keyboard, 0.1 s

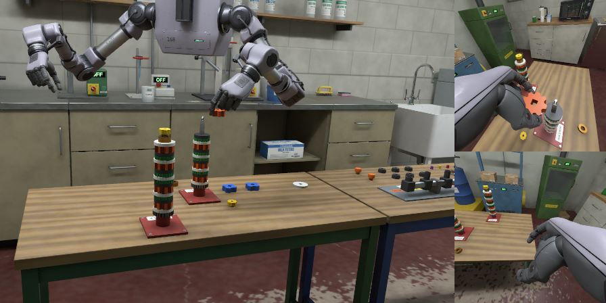R -595 170 1478, 45 89 4, 0 5 -100, 40, tips 15 9 124, 24 84 126, 5 43 74, -11 40 66, -27 38 59. L -17 194 1308, -38 89 24, 46 -4 89, 29, tips 15 -15 124, 23 -73 125, 5 -44 63, -12 -42 56, -28 -40 51. Base. Camera 493, 1 24 97, 100 -6 0

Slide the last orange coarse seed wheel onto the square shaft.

R> x1 L> a3 r1 w1 x15
